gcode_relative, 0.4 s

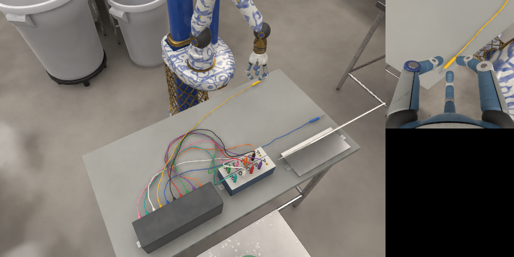R 321 178 975, 12 -2 -99, -96 -25 -11, 30, tips 0 -23 146, 20 12 147, -20 12 146. Base. Camera 1080 -560 2007, -51 24 -83, 47 88 -4

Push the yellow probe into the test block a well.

G91 G1 X-11.6 Y13.7 Z-19.0 A1.0 B0.3 C-0.5 S30.2
